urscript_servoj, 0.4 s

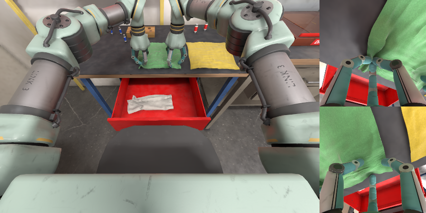R joints 105 5 -113 45 -97 103 -26, 650 -81 821, 0 0 -100, -87 -50 0, 48, tips 0 -32 146, 28 16 147, -28 16 147. L joints 100 8 -101 47 -111 109 -28, 652 86 813, 0 0 -100, 87 -50 0, 0, tips 0 7 144, 10 -6 144, -5 -3 143. Torso joints 161. Base. Head 0 55. Camera 107 -9 1185, 56 0 -83, 0 -100 -1
servoj([1.8391, 0.0796, -1.9744, 0.7882, -1.6909, 1.8034, -0.4482]) # right
rq_move(169) # right
set_thumb([0.000, -0.032, 0.146]) # right
set_index([0.028, 0.016, 0.147]) # right
set_middle([-0.028, 0.016, 0.147]) # right
servoj([1.7539, 0.1433, -1.7573, 0.8145, -1.9440, 1.9052, -0.4807]) # left
rq_move(255) # left
set_thumb([0.000, 0.007, 0.144]) # left
set_index([0.010, -0.006, 0.144]) # left
set_middle([-0.005, -0.003, 0.143]) # left
set_torso([0.161])
set_base([0.000, 0.000, 0.0000])
set_head([-0.0016, 0.9609])

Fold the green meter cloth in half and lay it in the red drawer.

servoj([1.8227, 0.0474, -1.9860, 0.7024, -1.6881, 1.8210, -0.5053]) # right
set_thumb([0.000, -0.004, 0.138]) # left
set_index([-0.003, 0.001, 0.136]) # left
set_middle([0.007, 0.004, 0.135]) # left
set_base([0.000, 0.000, -0.0003])
